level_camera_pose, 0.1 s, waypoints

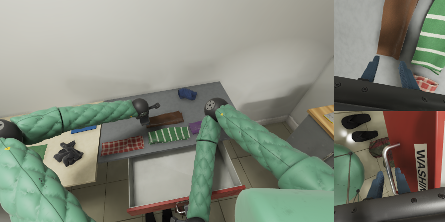R 37 979 178, -8 89 46, -14 -46 87, 26. L -180 789 628, -2 93 38, 18 38 -91, 45. Base. Camera 1645, -6 75 65, 100 7 0
R509745294492589546486454587026 L455697407498593538518538409045 B500500500

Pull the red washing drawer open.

R510742293492589546486454587026
